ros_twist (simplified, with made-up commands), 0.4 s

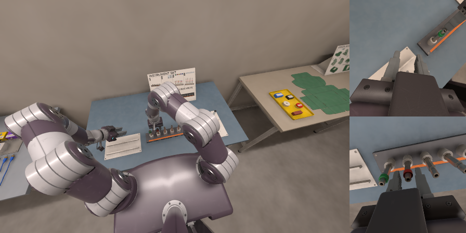R 416 23 112, 0 0 -100, 0 -100 0, 33. L 421 249 179, 43 -52 -74, -76 -65 1, 34. Base. Camera 11 -14 886, 53 -12 -84, -23 -97 0

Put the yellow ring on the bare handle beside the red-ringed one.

right_twist: {linear: {x: -0.001, y: 0.000, z: 0.018}, angular: {x: 0.00, y: 0.00, z: 0.00}}
right_gripper: {position: 0.033}
left_twist: {linear: {x: 0.000, y: 0.000, z: 0.000}, angular: {x: 0.00, y: 0.00, z: 0.00}}
left_gripper: {position: 0.034}
cmd_vel: {linear: {x: 0.000, y: 0.000}, angular: {z: 0.000}}
